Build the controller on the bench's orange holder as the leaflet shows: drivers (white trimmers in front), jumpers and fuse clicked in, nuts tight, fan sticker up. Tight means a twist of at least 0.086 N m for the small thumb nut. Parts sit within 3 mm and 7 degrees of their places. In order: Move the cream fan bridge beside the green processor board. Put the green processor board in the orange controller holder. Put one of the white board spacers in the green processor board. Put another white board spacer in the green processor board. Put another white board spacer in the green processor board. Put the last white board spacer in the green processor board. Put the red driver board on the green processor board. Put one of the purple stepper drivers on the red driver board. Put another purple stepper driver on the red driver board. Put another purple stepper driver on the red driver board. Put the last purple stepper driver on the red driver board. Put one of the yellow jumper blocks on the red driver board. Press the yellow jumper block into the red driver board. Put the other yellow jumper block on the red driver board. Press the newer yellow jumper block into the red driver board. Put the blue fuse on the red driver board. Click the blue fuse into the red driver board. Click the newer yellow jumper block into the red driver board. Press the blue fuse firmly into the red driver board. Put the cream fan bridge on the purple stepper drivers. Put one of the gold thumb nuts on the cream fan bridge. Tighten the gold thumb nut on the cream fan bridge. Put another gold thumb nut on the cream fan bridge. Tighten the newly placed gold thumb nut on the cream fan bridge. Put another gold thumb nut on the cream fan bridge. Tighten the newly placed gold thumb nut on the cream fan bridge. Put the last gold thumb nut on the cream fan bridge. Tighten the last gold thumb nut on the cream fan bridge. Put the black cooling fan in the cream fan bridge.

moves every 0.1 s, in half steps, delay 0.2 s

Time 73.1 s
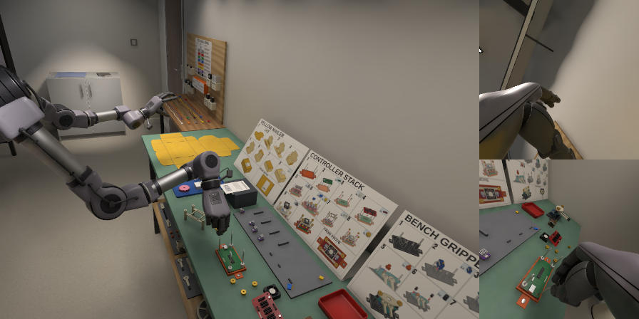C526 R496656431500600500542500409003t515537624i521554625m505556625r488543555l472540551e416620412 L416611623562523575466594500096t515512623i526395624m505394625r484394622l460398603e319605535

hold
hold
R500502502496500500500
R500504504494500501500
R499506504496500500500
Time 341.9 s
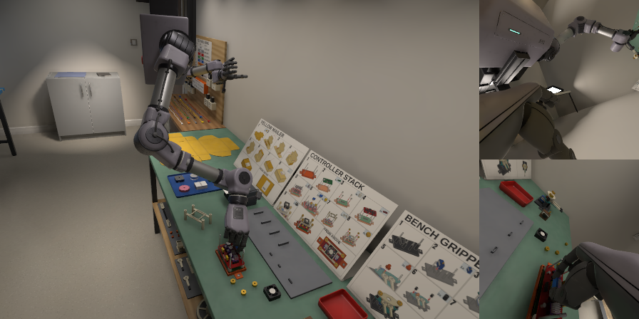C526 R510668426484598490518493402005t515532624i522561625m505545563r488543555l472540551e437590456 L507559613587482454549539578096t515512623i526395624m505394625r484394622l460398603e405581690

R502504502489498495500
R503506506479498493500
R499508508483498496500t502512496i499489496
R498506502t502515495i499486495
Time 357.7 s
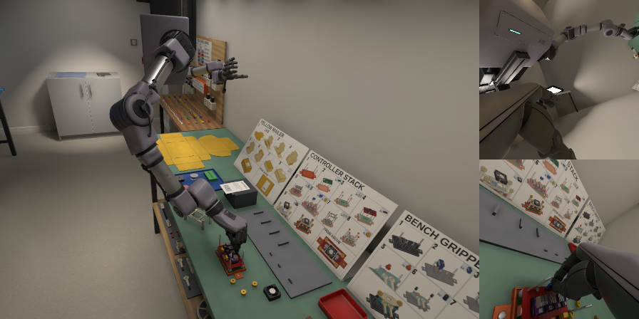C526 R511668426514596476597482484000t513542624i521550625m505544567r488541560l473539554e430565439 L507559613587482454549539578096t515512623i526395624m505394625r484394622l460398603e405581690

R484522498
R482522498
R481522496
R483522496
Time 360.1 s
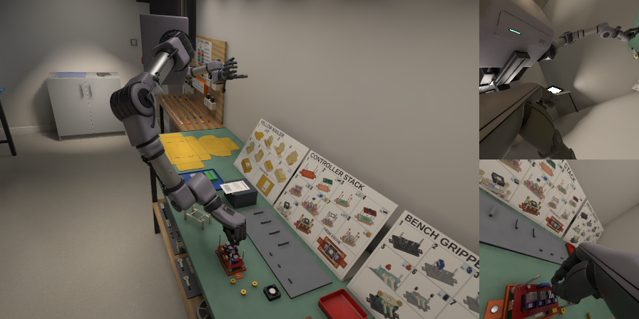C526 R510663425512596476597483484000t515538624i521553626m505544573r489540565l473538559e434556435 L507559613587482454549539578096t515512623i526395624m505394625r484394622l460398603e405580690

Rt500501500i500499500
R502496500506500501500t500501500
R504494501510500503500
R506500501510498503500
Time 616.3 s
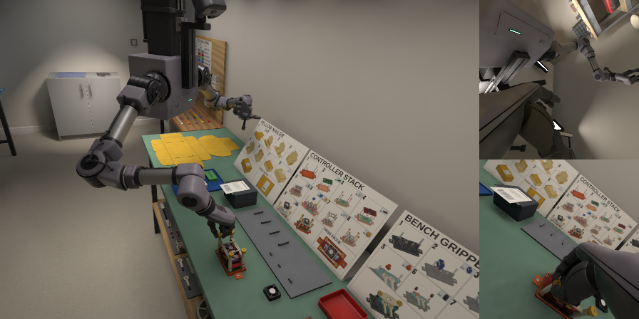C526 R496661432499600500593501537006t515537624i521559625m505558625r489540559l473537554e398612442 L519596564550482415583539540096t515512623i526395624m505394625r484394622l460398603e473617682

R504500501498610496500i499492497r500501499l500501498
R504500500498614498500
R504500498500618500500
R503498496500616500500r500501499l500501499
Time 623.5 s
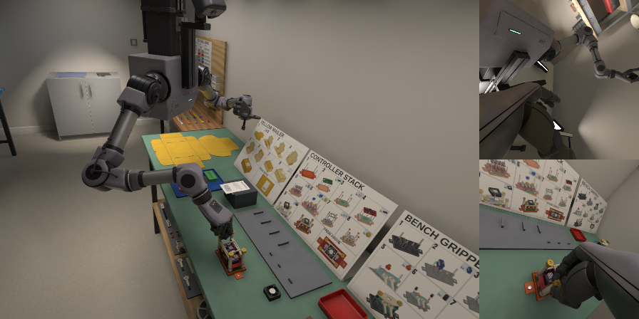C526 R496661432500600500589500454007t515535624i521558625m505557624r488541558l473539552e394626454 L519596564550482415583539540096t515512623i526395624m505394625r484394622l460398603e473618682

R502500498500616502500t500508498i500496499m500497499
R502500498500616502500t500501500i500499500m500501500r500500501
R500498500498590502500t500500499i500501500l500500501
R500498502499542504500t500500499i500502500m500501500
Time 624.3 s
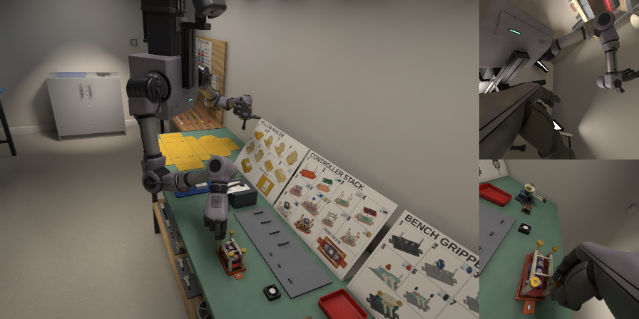C526 R497661432500600500507500400011t515533623i522559625m505559625r488542557l472540552e430647489 L519596564550482415583539540096t515512623i526395624m505394625r484394622l460398603e473618682

R498498500500388500500i500501500m500501500
R498498500500388500500
R498498502502386498500
R498500502504384500500
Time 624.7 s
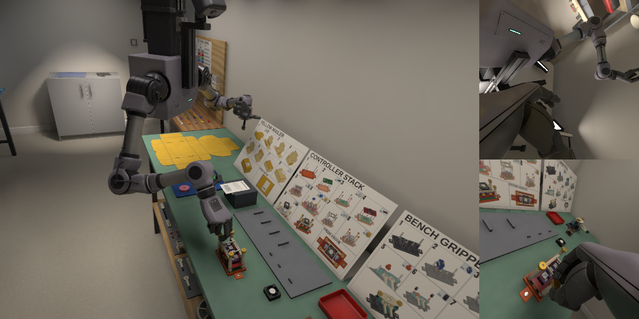C526 R497661431499600499576500436014t516532624i522561625m505560624r488542557l472540552e406641472 L519596564550482415583539540096t515512623i526395624m505394625r484394622l460398603e473617682

R498498500504388500500t499500500i500501500m500501500r500499502l500499502
R500498498502392498500i500501500r500499503
R500498498502396498500
R500498500502392500500
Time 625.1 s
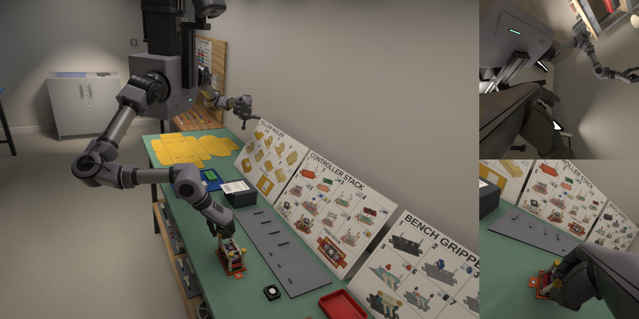C526 R496661432499600499599501514014t515532624i522561625m505561624r488541558l473539553e392615445 L519596564550482415583539540096t515512623i526395624m505394625r484394622l460398603e473617682

R502498500502388500500t500500501m500499501r500499506l500499505
R502498500502386502500t500503501m500497501
R502498502502400502500m500496501
R500498504502446502500t500505500m500501500
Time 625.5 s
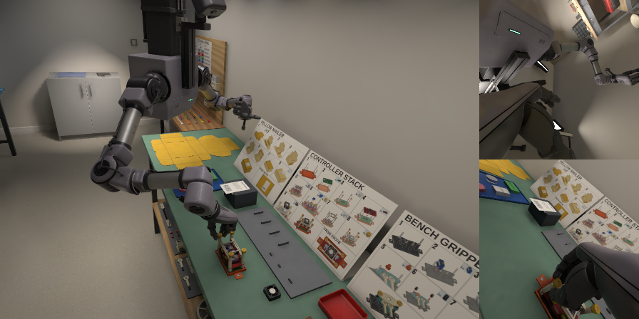C526 R496661431501600498559501581015t515532624i522562625m505561625r489540563l473538557e408617443 L519596564550482415583539540096t515512623i526395624m505394625r484394622l460398603e473618682

R498498502502498502500t500502500m500499500
R498500500500552502500t501508497i500497499m500496498r500501499
R498500500500590502500t502514495i499493498m500492497r500500497l500500498
R498500502500608500500t502517494i499492498m500491496
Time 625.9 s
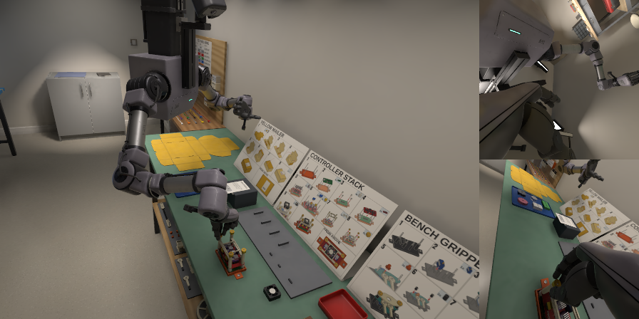C526 R496661431501600500536500593012t515534625i522562625m505560626r489540566l473538559e422622446 L519596564550482415583539540096t515512623i526395624m505394625r484394622l460398603e473618682

R499500504500610498500r500500497l500500497
R500500504502610498500i499493498r500500497
R502500504501604496500l500500498
R504500503500606496500r500500497l500500498
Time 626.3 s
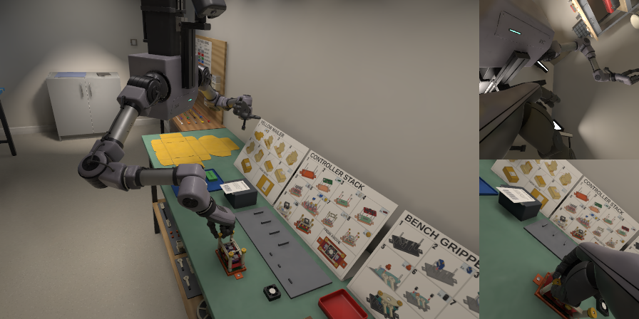C526 R496661431499600499592502540007t515537624i522560625m505558625r489540562l473538556e399613442 L519596564550482415583539540096t515512623i526395624m505394625r484394622l460398603e473617682

R504500503500610498500l500500498
R504498501500616498500r500501497l500501498
R504498500498616498500
R504498500498616500500m500494497r500501498l500501498
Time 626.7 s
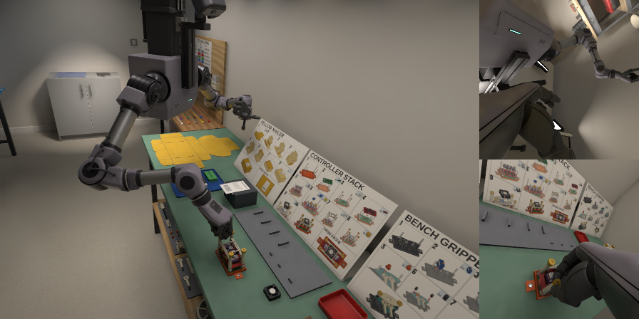C526 R496661432500600501593500463007t514537624i522560625m505557625r489540559l473538554e393623452 L519596564550482415583539540096t515512623i526395624m505394625r484394622l460398603e473618682

R504498498498616500500t502511496i500495498m500496498
R504500498498616502500t501504499i500498500m500499500r500500501l500499500
R504498498498606502500t500501500i500501500m500501500
R504498500498566502500t500500499l500500501
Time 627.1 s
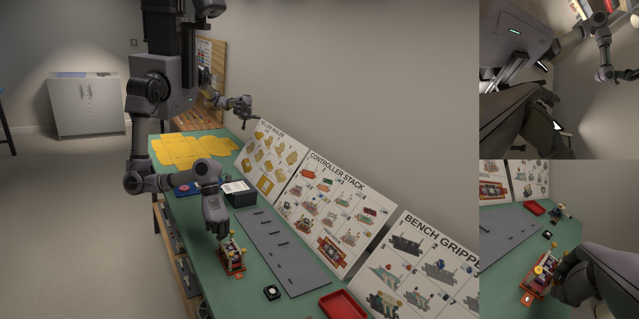C526 R496661432502600500533500406007t514536624i522559625m505557624r488541557l473539552e415646481 L519596564550482415583539540096t515512623i526395624m505394625r484394622l460398603e472618682

R502500500498514502500t501500500i500502500m500501500
R500500500500460502500i500502500m500501499
R500500500500422502500t501499500i500503500m500502500
R498500498500404500500i500501500m500502500
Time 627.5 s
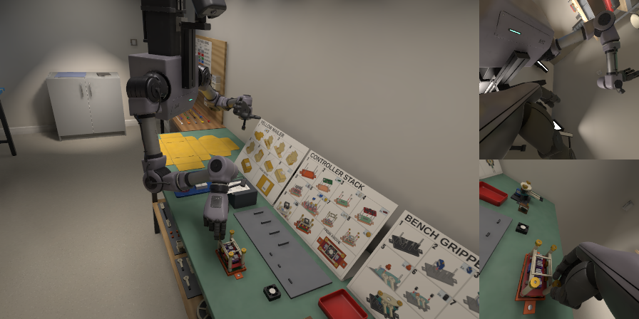C526 R497661432501600500501500400011t514533624i522561625m505558625r488541558l473538553e431647490 L519596564550482415583539540096t515512623i526395624m505394625r484394622l460398603e473618682

R498500500500396500500t500499499m500502500
R496498500500396500500i500499500m500501500
R498498500500394500500t499500499
R498500500502394498500t499499500l500500501
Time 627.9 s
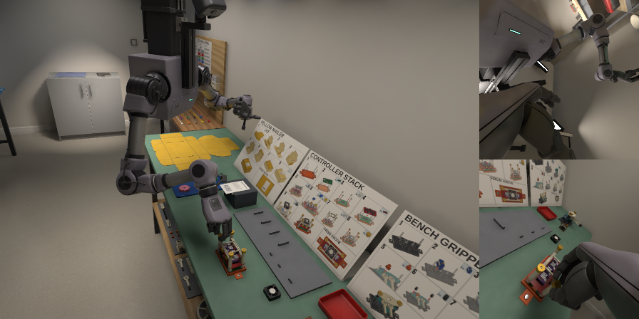C526 R497661432499600499566500425015t515532624i522562625m505561625r488541558l473539553e411644477 L519596564550482415583539540096t515512623i526395624m505394625r484394622l460398603e473617682

R498500502504394498500m500501500r500499503l500499503
R498498500504398500500i500501500r500499504l500499504
R500498498502402500500t501500500r500499505
R501500496502398500500r500500503
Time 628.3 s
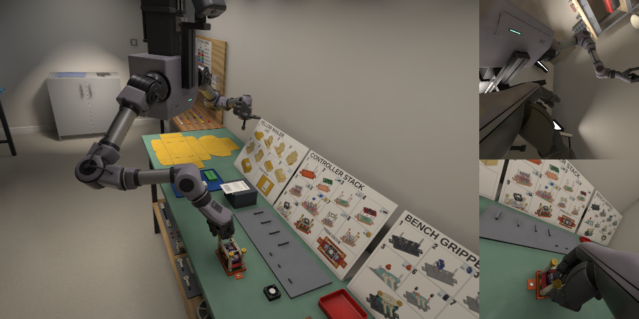C526 R496661432499600499600501493015t514531624i522562625m505562625r489540560l473538555e392620449 L519596564550482415583539540096t515512623i526395624m505394625r484394622l460398603e473617682

R500500496502398500500t501500501m500500501r500500504l500500503
R502498500502394500500t500503501i500497501m500496501
R502496500502398500500
R502496502502432502500t500505500i500496500m500494500
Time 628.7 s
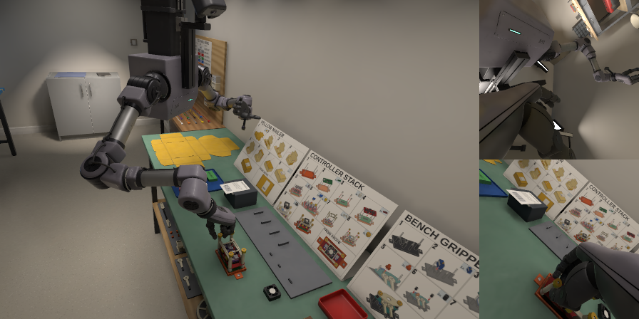C526 R496662431500600498577501564016t515531624i522563625m505562625r489540565l473538558e401614442 L519596564550482415583539540096t515512623i526395624m505394625r484394622l460398603e473618682

R500498502502472502500t500506500i499494500m500499500
Rt500501499i499494499m500500499
Rt500505498i500498499m500497498
Rt501511497i500496498m500492497r500500498l500500498
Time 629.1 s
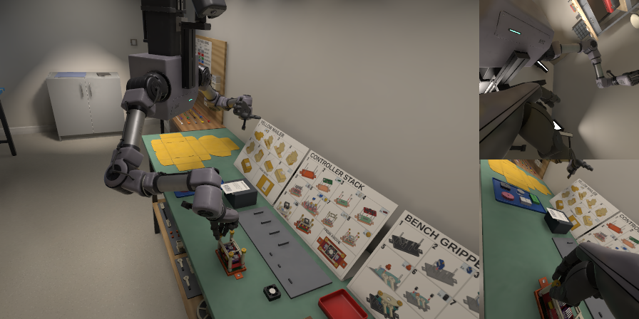C526 R496661431501600500546500589010t515534625i521559626m505558626r489540566l473538560e416620445 L519596564550482415583539540096t515512623i526395624m505394625r484394622l460398603e473618682

Rt502515495i500495497m500491497r500500497
R500500500500506500500t502517495i499493498l500500497
R500500500500534500500t502519493i499491497m500490496r500500497
R498500500500560500500t502520493r500500497l500500498
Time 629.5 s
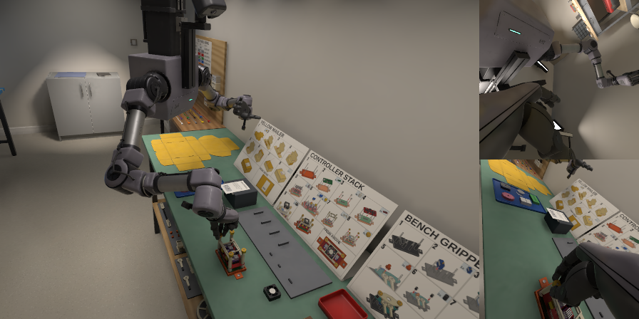C526 R496661431501600500546500589007t515535625i521558625m505557625r489540564l473538558e417620445 L519596564550482415583539540096t515512623i526395624m505394625r484394622l460398603e473618682

R498500500500570500500l500500498
R500502500500572500500t503522492i499489496m500489495r500500497l500500498
R500502500500572500500t504524490i499488495m500488493l500500498
R500500500500572498500t504525489i499487494m500488493r500501497l500501498
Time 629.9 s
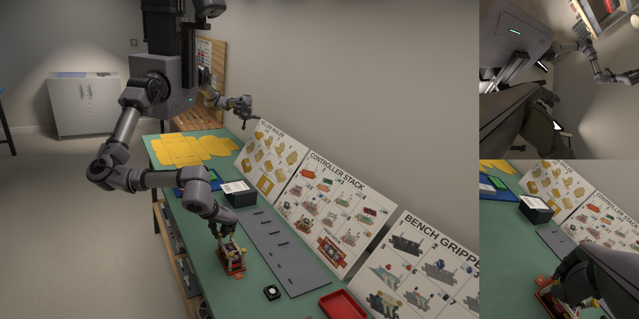C526 R496661432500600500579501561006t514536624i521558625m505556626r489540561l473538555e405616442 L519596564550482415583539540096t515512623i526395624m505394625r484394622l460398603e473617682

R500500502500572498500i499487495l500501498
R500500502500572498500m500488494r500501498l500501498
R502500502500572498500
R502500502500574500500
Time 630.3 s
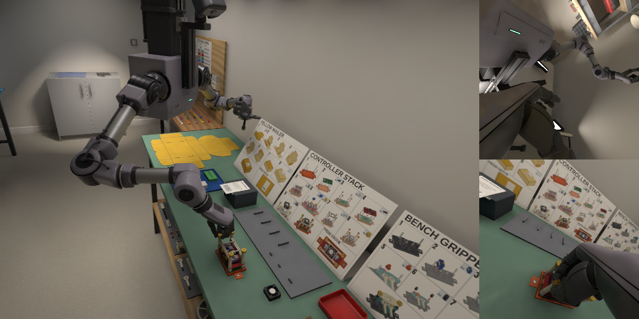C526 R496661432500600500599500512005t515537624i521558625m505556625r488541557l473539553e393612443 L519596564550482415583539540096t515512623i526395624m505394625r484394622l460398603e473618682

R502500500500572500500t504524490r500502499l500501499
R502500500500572500500
R502500500498572500500
R502500500498572500500
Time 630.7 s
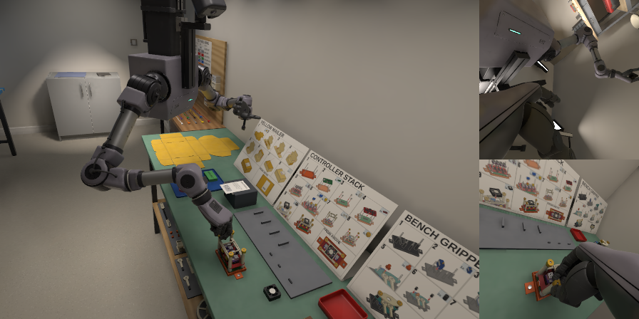C526 R496661432501600501591500459006t514536624i521558625m505556625r488542556l472539551e393625454 L519596564550482415583539540096t515512623i526395624m505394625r484394622l460398603e473618682

R502500500500574502500
R502500498500574502500
R502500498498572502500
R500500498498572502500t507526489l500501500
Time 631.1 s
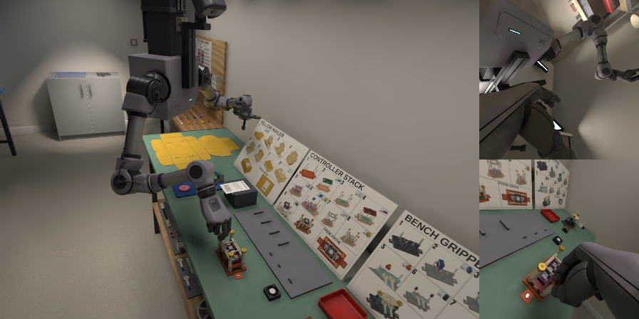C526 R497661432501600501557500418006t513536624i521557625m505556625r488543556l472540551e407642474 L519596564550482415583539540096t515512623i526395624m505394625r484394622l460398603e473618682

R500500498500574502500
R500500498500568502500
R500498500500540502500t509526489
hold
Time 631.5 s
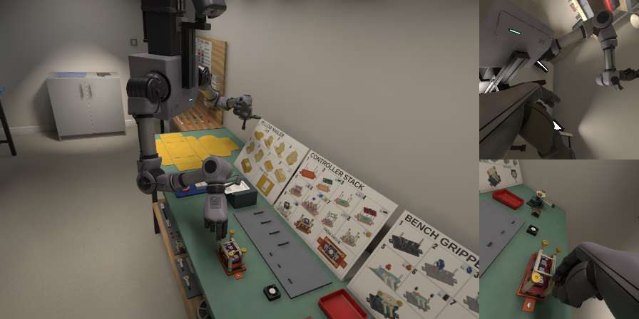C526 R497661432502600500508500400006t511536624i521556625m505557625r488543556l472541551e425648488 L519596564550482415583539540096t515512623i526395624m505394625r484394622l460398603e472618682

R498500498500502502500
Rt511526490m500486493
Rt508519494i499493497m500490495
Rt502506499i500498499m500497499
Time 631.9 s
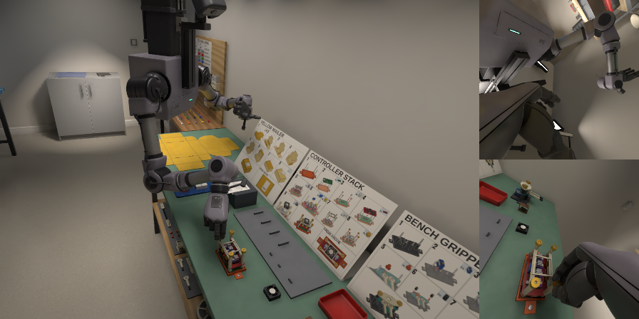C526 R497661432501600500496500400006t511536624i521556625m505557626r488543556l472541551e431647490 L519596564550482415583539540096t515512623i526395624m505394625r484394622l460398603e473618682

Rt499500500i500501500m500501500
R498500500
Rt500500499i500501500m500501500
Rt501500499m500501500
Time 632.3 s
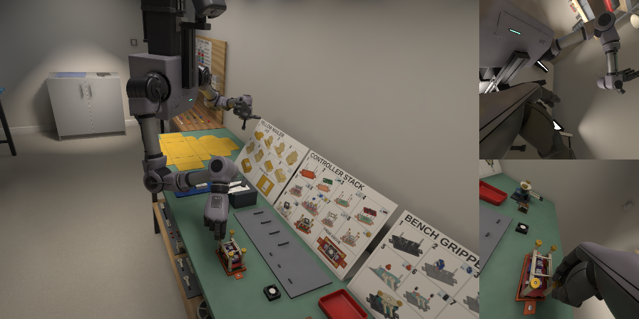C526 R497661431501600500496500400009t511534625i521558625m505558626r488543556l472541551e431647490 L519596564550482415583539540096t515512623i526395624m505394625r484394622l460398603e473618682

Rt501497499i500503500m500503500
Rt502496500i500505500m500505500r500499503l500499503
Rt503496500i501506500r500497506l500499504
Rt503499500i500503500r500497507l500499504
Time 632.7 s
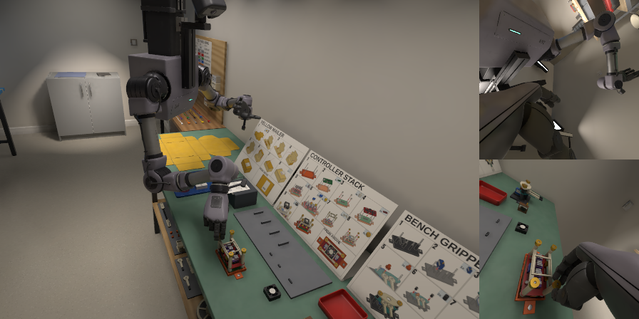C526 R497661432500600500496500400013t511532624i522560625m505560626r488543556l472541551e431647490 L519596564550482415583539540096t515512623i526395624m505394625r484394622l460398603e473618682

R500500500500490500500m500500499r500499506l500499504
R500500500500454500500i500499500r500500504l500499504
R498500500500416500500r500500503l500499503
R496500499500400500500l500499502
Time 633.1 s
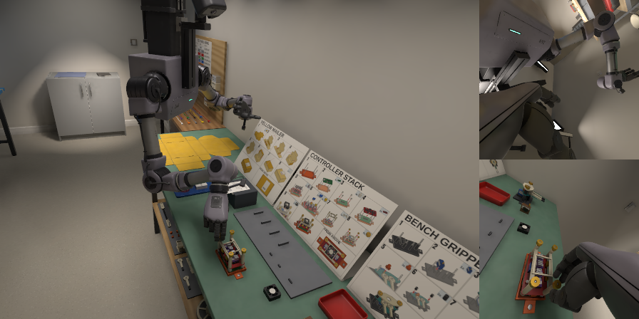C526 R497661432500600500503500400019t514530624i522564625m505563625r489540564l473539557e430647490 L519596564550482415583539540096t515512623i526395624m505394625r484394622l460398603e473618682

R498498500500396500500
R500498500500396498500
R500498502502396498500
R496498502502396498500
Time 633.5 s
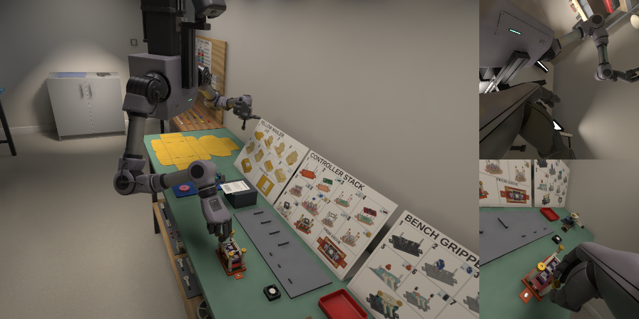C526 R497661432499600499569500428018t515530624i522563625m505563625r489540566l473538559e409643475 L519596564550482415583539540096t515512623i526395624m505394625r484394622l460398603e473617682

R498498500502396498500
R500500500502396500500
R500498498502396500500i500498500m500499500
R502498498502396500500t500503500i500495500m500496500
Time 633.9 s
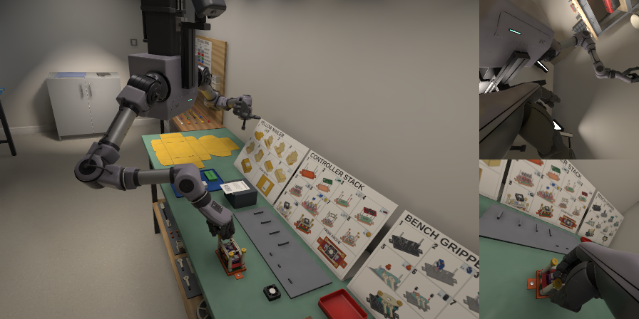C526 R496662432499600499600501496018t515530624i522563625m505563625r489540566l473538559e392619449 L519596564550482415583539540096t515512623i526395624m505394625r484394622l460398603e473617682

R502496498504404498500
R502496502504440498500t500503501i500500499m500496501
R500498502t500503501i500502500m500495500
Rt500498500m500495500
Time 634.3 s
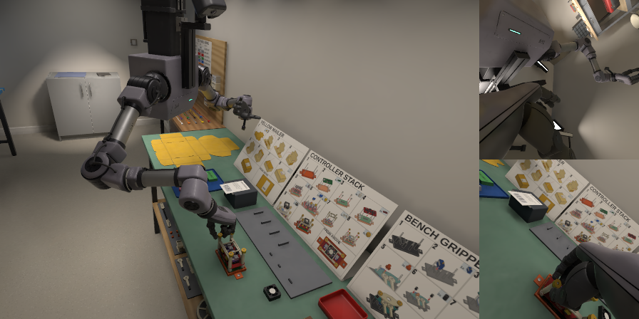C526 R496661432501600500579500562013t515532624i522560625m505560625r489540566l473538559e401614442 L519596564550482415583539540096t515512623i526395624m505394625r484394622l460398603e473618682

Rt501502499i500501500m500498499
R500500500500506500500t501508498i500496499m500496498r500500499l500500499
R498502498500534502500t502517495i499493498m500493496r500500497l500500497
R498502498500560502500t502523492i499490497m500489495
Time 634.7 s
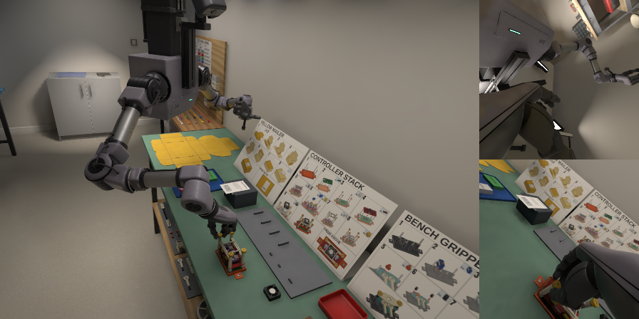C526 R496661432501600500577500564013t515532624i522562625m505557626r489540566l473538559e404615442 L519596564550482415583539540096t515512623i526395624m505394625r484394622l460398603e473618682

R500500502500570500500t502522492i499491497m500488494r500500497
R500500504500574498500t503521491i499489496m500488494r500500497l500500498
R502498504500574498500l500500498
R502498502500574498500r500500497l500500498
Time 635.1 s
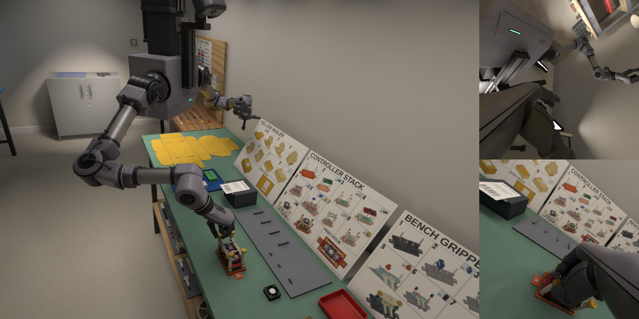C526 R496661432499600500597501526006t513537624i522559624m505557625r489540562l473538556e396612442 L519596564550482415583539540096t515512623i526395624m505394625r484394622l460398603e473618682

R502500500500574498500t507521491i499492497m500487493r500501497l500501498
R502500500500574498500
R502498500500574500500t510522491r500501498l500501498
R502498504500574500500i499489496m500494497r500501498l500501498
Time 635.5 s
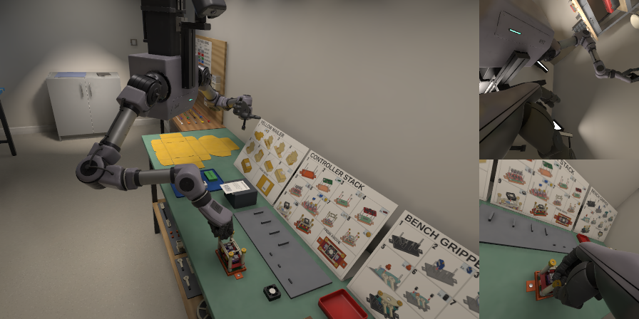C526 R496661431500600500596500472004t510537623i521558624m505554624r488541559l473538554e392621450 L519596564550482415583539540096t515512623i526395624m505394625r484394622l460398603e473618682

R505498505498574500500
R507498505498574500500t510520492i499486494m500502502r500501499l500501499
R509498507500574500500t510518493i499487495m500498499r500501499l500501499
R509498505500566500500t507520492i499488496m500496498
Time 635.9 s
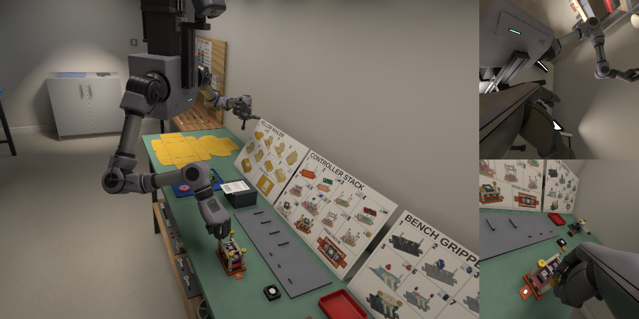C526 R495661431501600500567500426000t510540622i522560625m505548621r488542556l472540552e402639469 L519596563550482415583539540096t515512623i526395624m505394625r484394622l460398603e473618682

R509498505500542500500
hold
hold
hold
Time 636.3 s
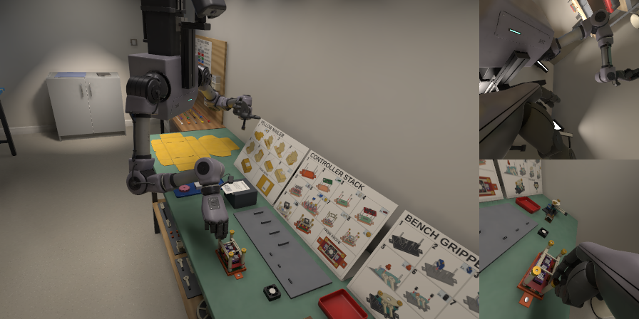C526 R496661432501600500534500406000t508541622i522560625m505548621r488543556l472540551e418647483 L519596564550482415583539540096t515512623i526395624m505394625r484394622l460398603e473618682

Rt507514495i499491497m500498499
Rt502504499i500497499m500499500
Rt500499500i500501500m500501500
hold
Rt501500500i500501500m500502500
Rt501500500i500501500
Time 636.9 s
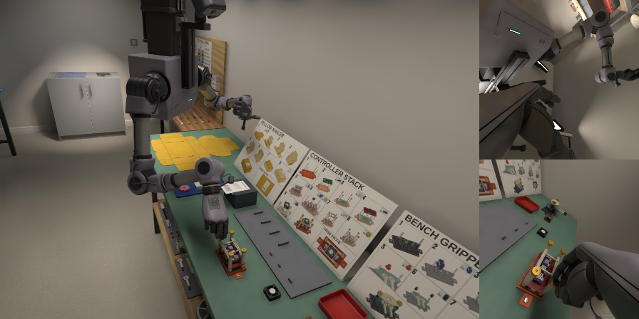C526 R496661432500600500534499406001t507539622i522562625m505548621r488543556l472540551e418647484 L519596564550482415583539540096t515512623i526395624m505394625r484394622l460398603e473618682

Rt501497500i500503500m500505501
Rt501496500i500504500m500506501
Rt500496500m500506501
Rt500498500i500501500m500506501
R508498499500488500500i500498500
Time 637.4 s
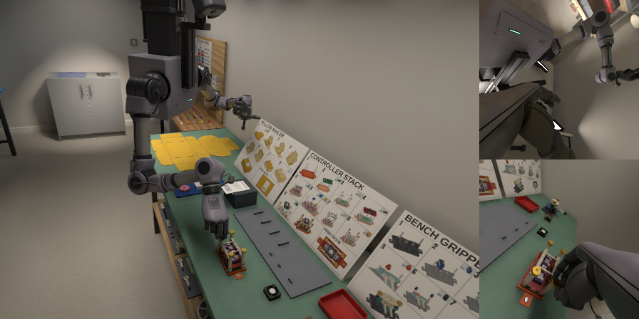C526 R496661432500600500534500406008t508535622i522565625m505551621r488543556l472540551e418647484 L519596564550482415583539540096t515512623i526395624m505394625r484394622l460398603e473618682

R508498497500452500500t500501500i500497500m500506502
R508498497500416500500i500497500
R506496499500398500500m500506503
R500498502500394500500
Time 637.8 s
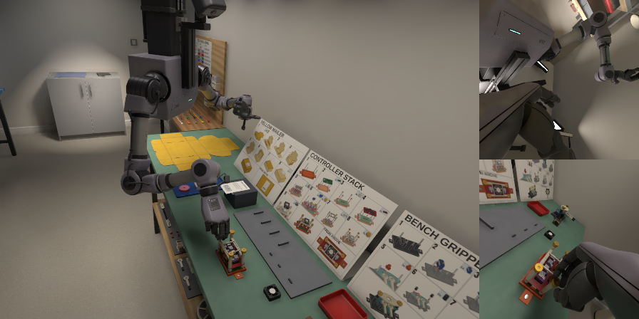C526 R496662432500600500554500416010t508535622i522564625m505555621r488543556l472540551e414645480 L519596564550482415583539540096t515512623i526395624m505394625r484394622l460398603e473617682

R498498502502396498500m500498500
R500498502504394500500t500501499m500496499
R500500500502396500500m500495499
R500500500502396500500t507498502i500498500m500504502r500497510l501497509
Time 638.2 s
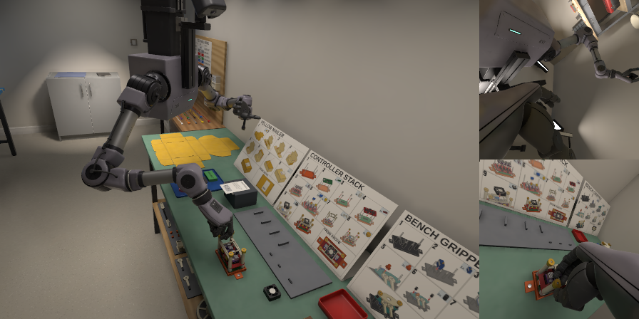C526 R496661432499600499597500477011t508535622i522563625m505558623r488543556l472540551e394626454 L519596564550482415583539540096t515512623i526395624m505394625r484394622l460398603e473617682

R498500502502396500500t507500503i500495500m500506503
R499498504504406498500
R500496502504442498500t502504501i500500499r500500503
Rt501502500i500499500m500499500
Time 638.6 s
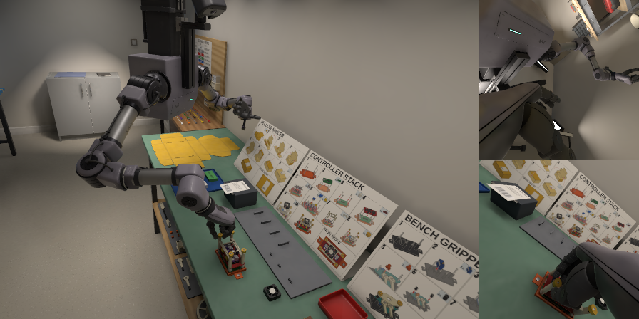C526 R496662432500600499586501551012t514534624i522560626m505561625r489540564l473537559e398613442 L519596564550482415583539540096t515512623i526395624m505394625r484394622l460398603e473618682

Rt501509497i500496499m500496498r500500499l500500499
Rt501513495i499492498m500494497r500500497l500500497
R502500500500506500500t501510496i500494498m500496498
R502500500500534500500t501514495i499493497m500495498r500500497l500500497
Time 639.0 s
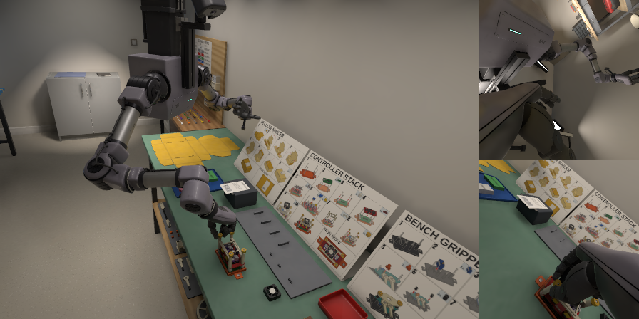C526 R496661432500600500577500564009t515535625i522559625m505560625r489540565l473537559e403615442 L519596564550482415583539540096t515512623i526395624m505394625r484394622l460398603e473618682

R502500500500560500500t501516494i499492497m500494498r500500497l500500498
R502500500500570500500t501518493l500500498
R502498500500572500500t503520493i499491497m500492497r500500497l500500498
R502498500500574498500t504522492i499489497m500491496r500501497l500501498
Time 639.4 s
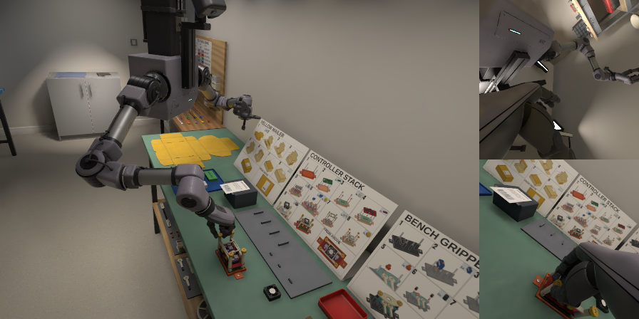C526 R496662432500600500592500539007t514536624i521558625m505560624r489540561l473537555e398612442 L519596564550482415583539540096t515512623i526395624m505394625r484394622l460398603e473618682

R504498500500574498500t506523490i499489496m500489495l500501498
R504498498498574500500t507521492i499491497m500490496r500501498l500501498
R503498496498574500500t509524490i499491496m500489495r500501498l500501498
R503498496498576500500t510524490
